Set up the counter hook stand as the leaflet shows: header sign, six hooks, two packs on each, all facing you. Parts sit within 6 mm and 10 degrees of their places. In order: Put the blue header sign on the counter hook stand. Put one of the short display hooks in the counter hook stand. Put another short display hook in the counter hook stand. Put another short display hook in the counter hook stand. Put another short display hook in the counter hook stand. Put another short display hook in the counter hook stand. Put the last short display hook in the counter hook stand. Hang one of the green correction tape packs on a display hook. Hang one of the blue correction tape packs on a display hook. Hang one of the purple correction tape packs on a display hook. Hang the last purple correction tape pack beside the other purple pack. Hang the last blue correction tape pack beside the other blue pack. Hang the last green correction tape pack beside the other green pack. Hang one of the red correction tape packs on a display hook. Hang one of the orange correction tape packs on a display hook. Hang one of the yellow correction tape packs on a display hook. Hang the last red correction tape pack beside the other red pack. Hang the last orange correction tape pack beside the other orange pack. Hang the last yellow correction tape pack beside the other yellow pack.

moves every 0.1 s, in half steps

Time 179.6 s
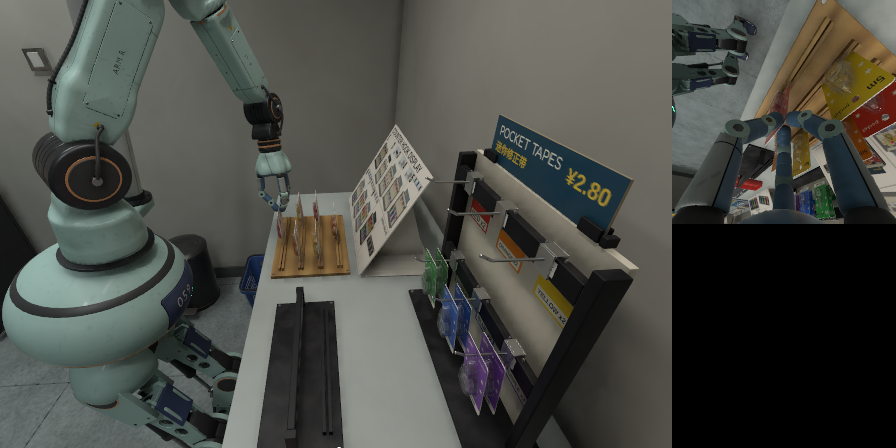C532 R461604442508598480600493506005t500491648i509506647m490506647e429471415

Rt500500499i500500499m505497499
Rt500504498i498498498m502498498
Rt500510495i491494494m508494494
Rt500516492i484490490m514491489
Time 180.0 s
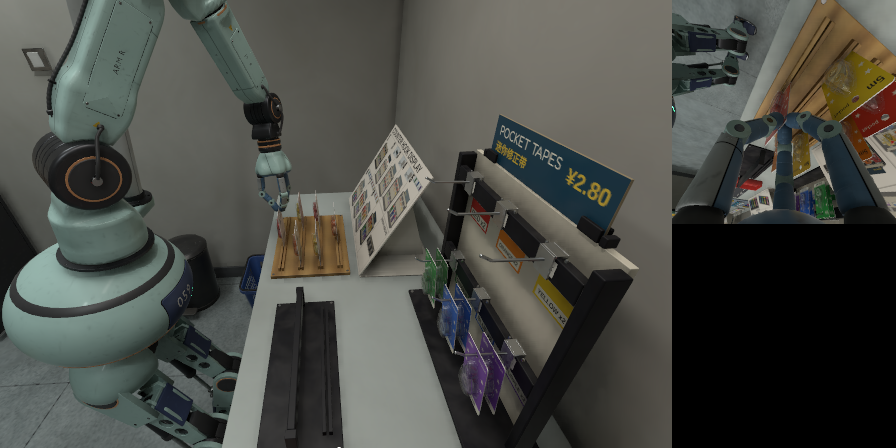C532 R461604442508598480600493506002t500491647i508506647m493505647e429471415

R500498500t500518490i481488486m519488486
R500490500i483488488m518488487
R500476500t500516491
R498458501
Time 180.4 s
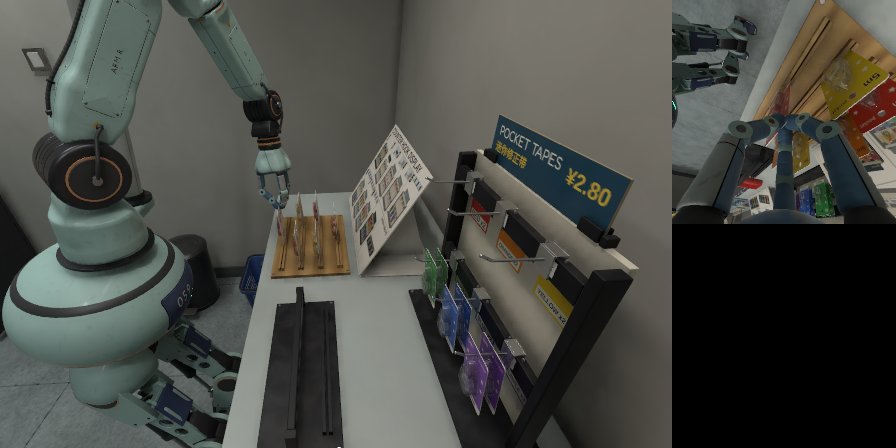C532 R461601442508598480600493506000t500493647i505505646m494505646e427470413

R498440501
R499420498
R499404498
R499398498
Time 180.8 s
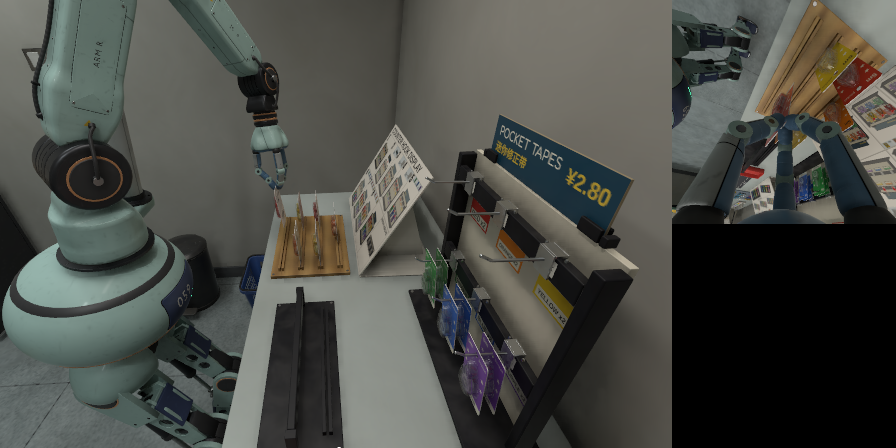C532 R461584442508598481600493506000t500493647i505505646m494505646e419464404

R504404495
R519424478
R535444459
R553464438497500502500
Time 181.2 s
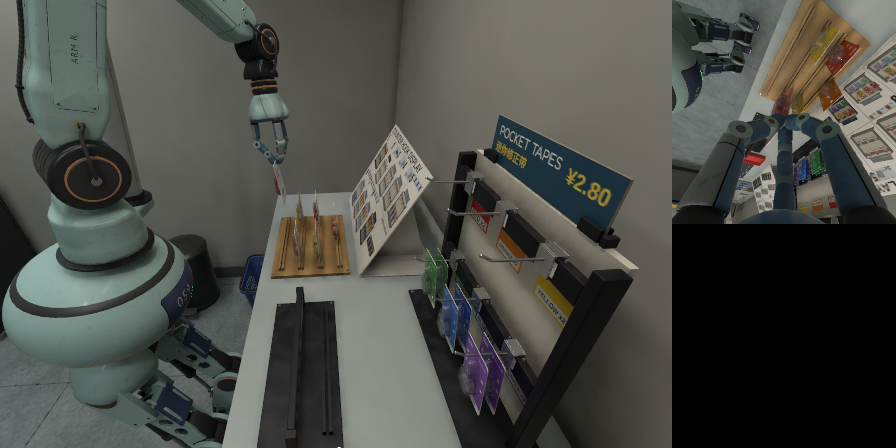C532 R465567438508598481600493506000t500493647i505505646m494505646e412460394

R562478426497500502500
R569482421499500503500
R569482419
R567482418497500502500
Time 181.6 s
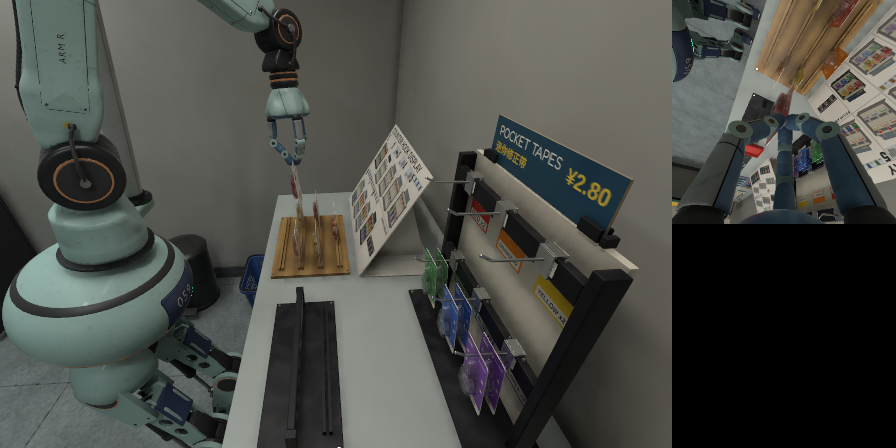C532 R478563421506598481600495506000t500493647i505505646m494505646e413459390

R569482419
R570484420
R569484419498500501500
R568482417
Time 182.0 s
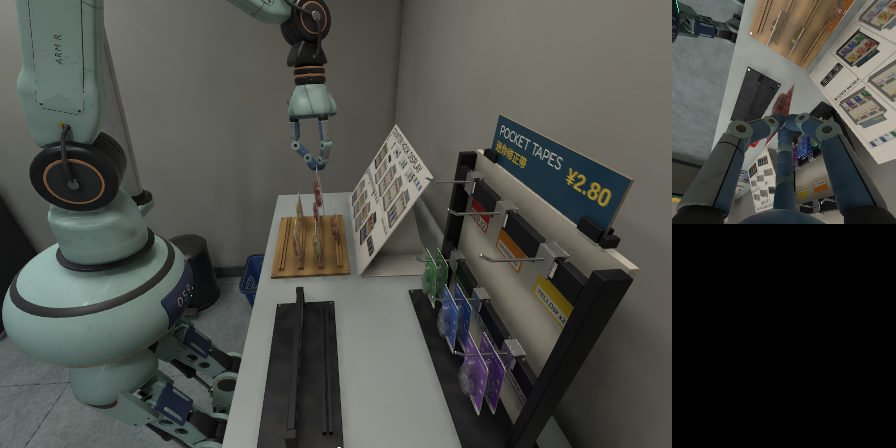C532 R493558403504598480600497506000t500493647i505505646m494505646e417461388

R568484417497502502500
R569484419
R569484421498500501500
R570484427498500501500
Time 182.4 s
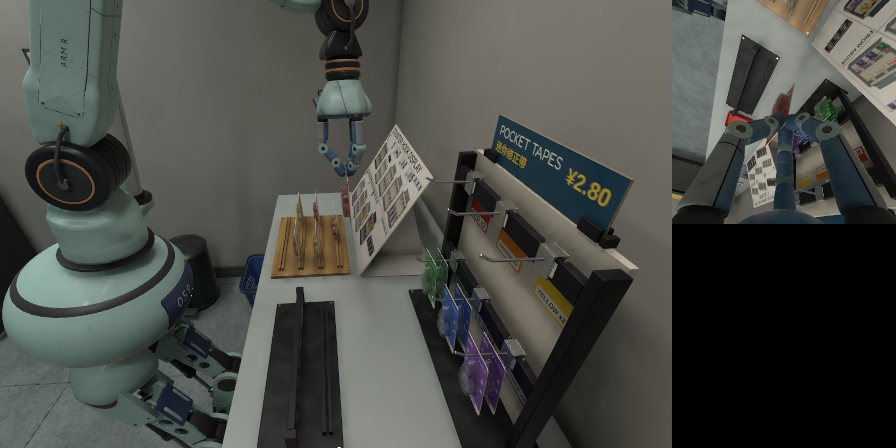C532 R507554385502598480600499505000t500493647i505505646m494505646e426464386

R574488437
R576492459
R572496479
R557498493
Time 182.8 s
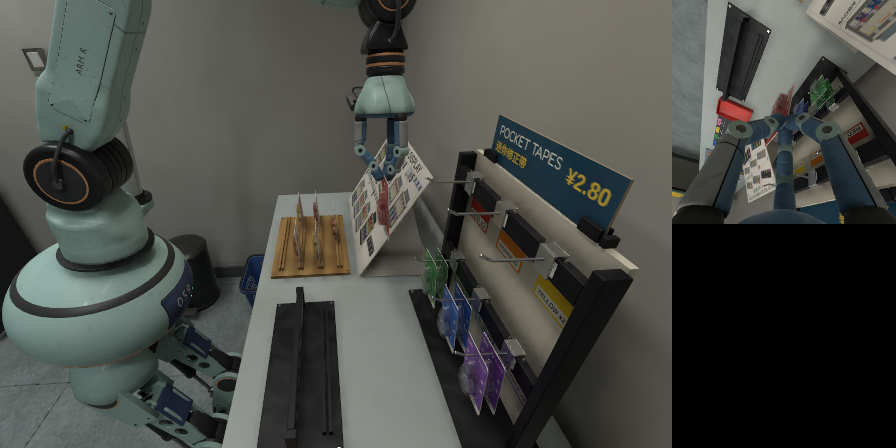C532 R523552376501598479600500505000t500493647i505505646m494505646e439470384

R539500502
R520500502
hold
hold
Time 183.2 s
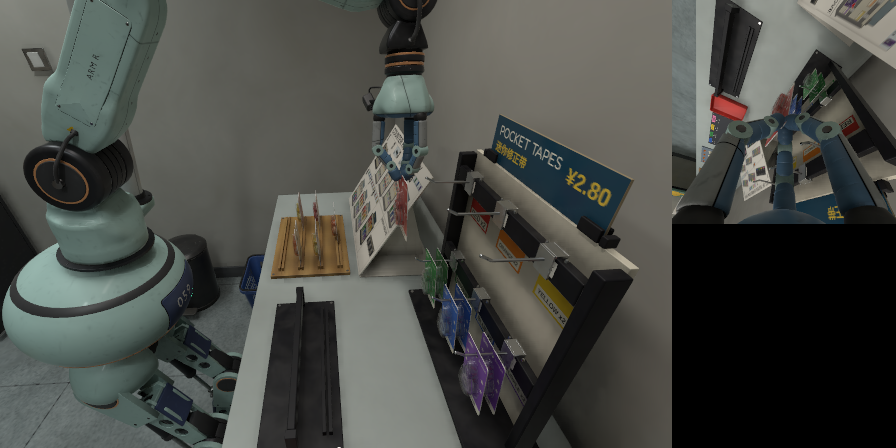C532 R529552375502598479600499505000t500493647i505505646m494505646e443473385

R498500501
hold
hold
R513496501499500503500
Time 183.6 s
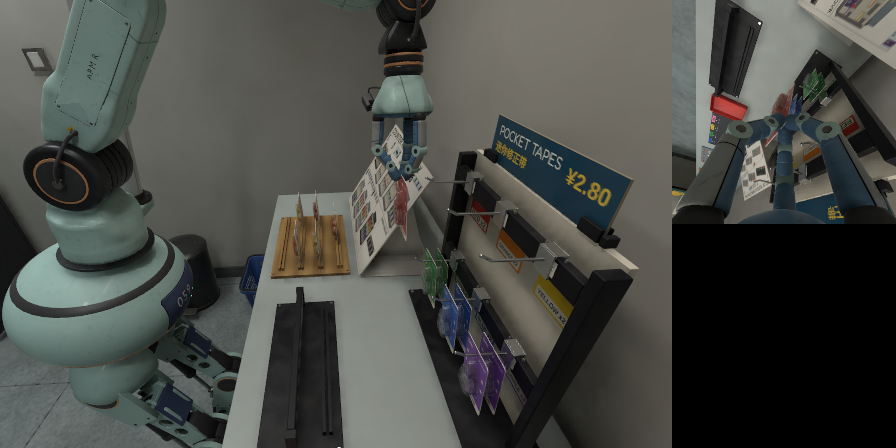C532 R529552376502598479600499505000t500493647i505505646m494505646e443473385

R527490505499502506500
R539488506498502508500
R541490505498502508500
R533498503
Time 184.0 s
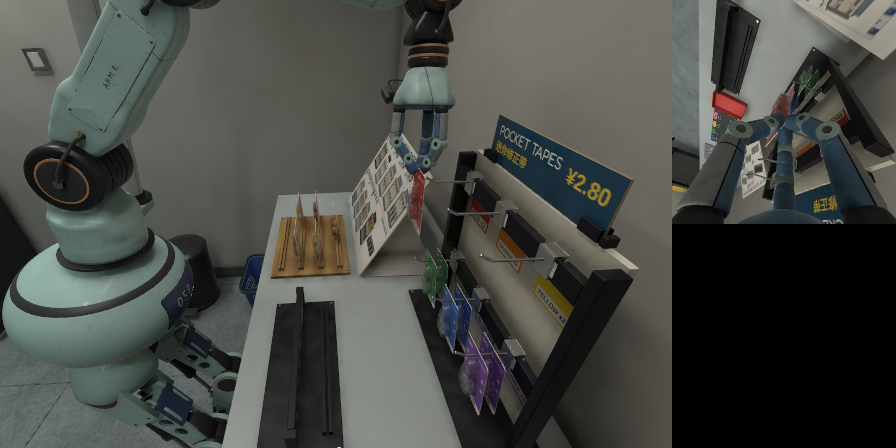C532 R536550376496597478600505504000t500493647i505505646m494505646e452480386

R521506503501500502500
R515510502502500499500
R514510500500500496500
R517510501498500494500
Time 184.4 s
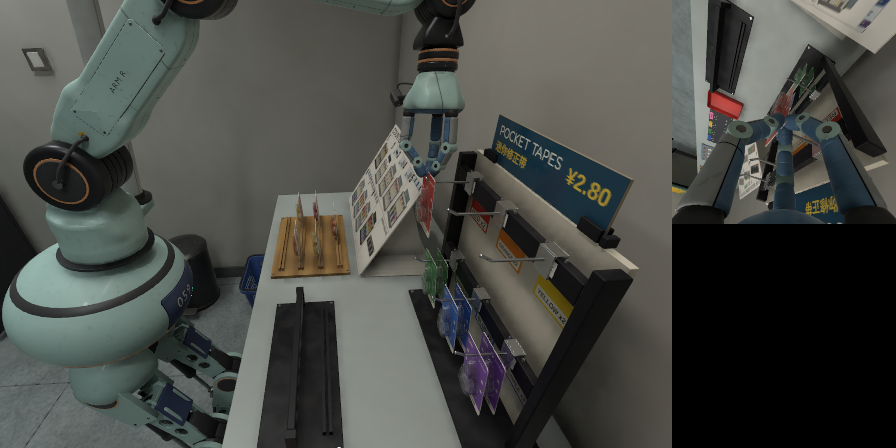C532 R540551377497598478600504504000t500493647i505505646m494505646e456483386

R517510501500500493500
R514506500502500492500
R513502501503500489500
R511500503501498487500
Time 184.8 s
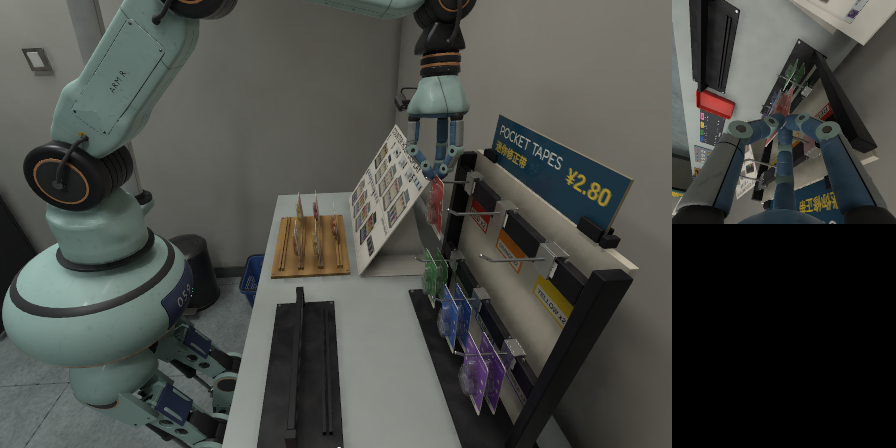C532 R544553377504598479600497504000t500493647i505505646m494505646e456483386

R510502501500498488500
R512502500500500488500
R513502501501500487500
R513500501501500487500
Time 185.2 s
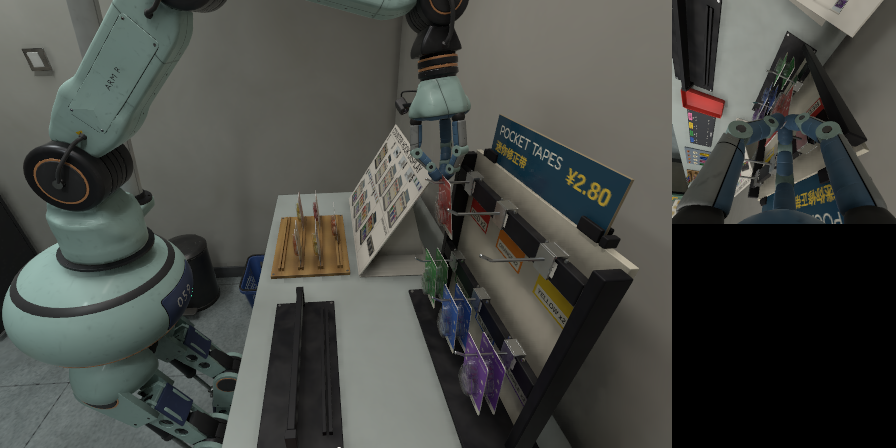C532 R547553377513597479599488504000t500493647i505505646m494505646e453481386

R510500501501500487500
R512502500501500487500
R512502500501500487500
R513502501501500487500
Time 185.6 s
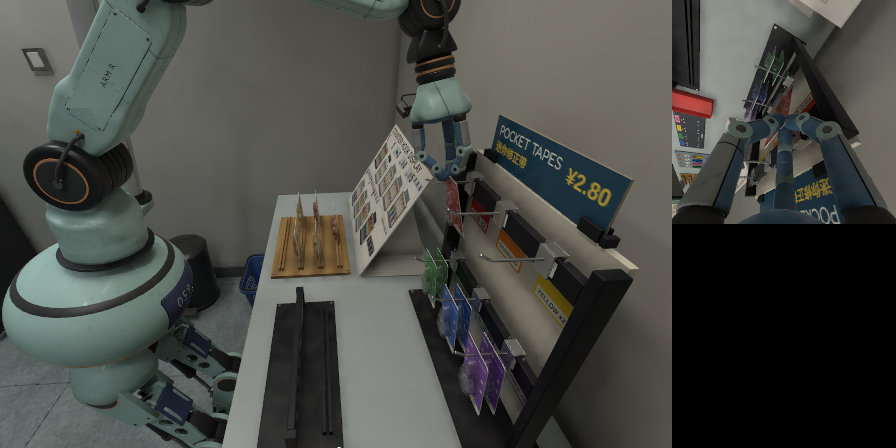C532 R549553377522596480598479504000t500493647i505505646m494505646e451479385

R511502503501500487500
R510502501500500488500
R508500502501500490500
R506502501
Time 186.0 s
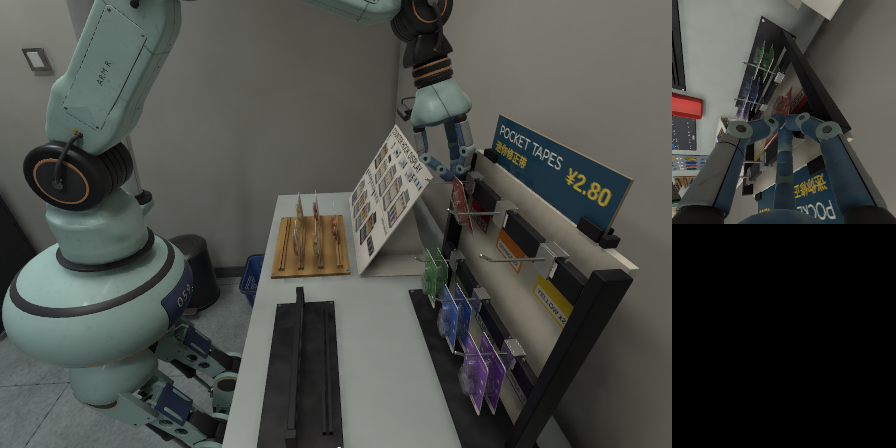C532 R551554378529594481596471504000t500493647i505505646m494505646e449477385

hold
hold
hold
R500500500t500495499i504502500m496501501
hold
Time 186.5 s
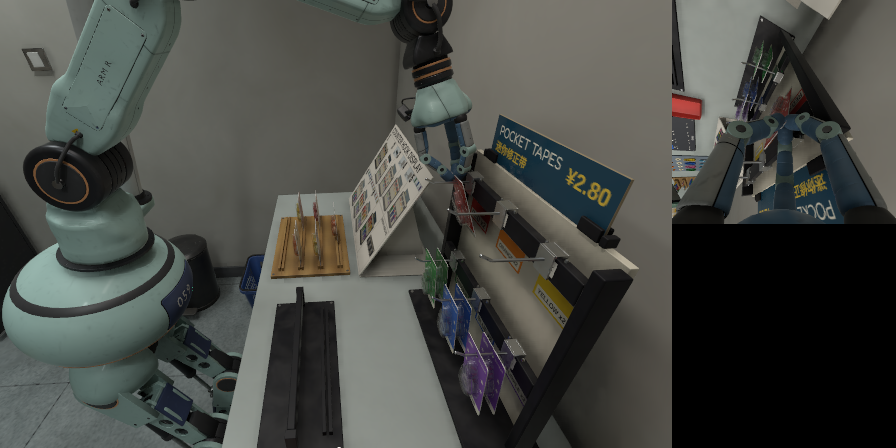C532 R552554378529594481596471504000t500492647i506505646m494505646e449477385

Rt500495499m496501501
Rt500494499m495500501
Rt500496501
Rt500498501i501502501m499500500
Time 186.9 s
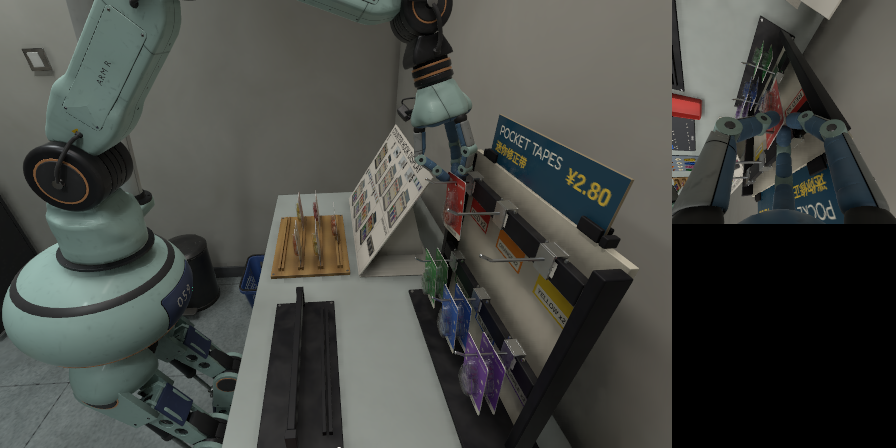C532 R552554378529594481596471504010t500485646i509506646m489506647e449477385

hold
Ri500503501
Rt500501500m501500500
Ri499503501
